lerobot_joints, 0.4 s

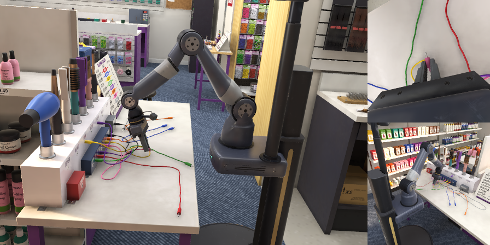R joints -10 48 83 6 68 -167, 462 90 41, -34 3 -94, 10 99 0, 11. Torso joints 523. Base. Camera 350 1421 661, -3 -94 -35, -100 0 7
{"j1.pos": -9.8, "j2.pos": 47.8, "j3.pos": 83.2, "j4.pos": 5.5, "j5.pos": 68.2, "j6.pos": -167.2, "grip.pos": 10, "t1.pos": 522.9, "forward.pos": 0.0, "left.pos": 0.0, "turn_left.pos": 0.0}

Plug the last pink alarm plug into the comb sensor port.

{"j1.pos": 0.0, "j2.pos": 42.4, "j3.pos": 81.4, "j4.pos": 11.6, "j5.pos": 73.0, "j6.pos": -149.6, "grip.pos": 0, "t1.pos": 522.9, "forward.pos": -0.1, "left.pos": 0.0, "turn_left.pos": 0.0}
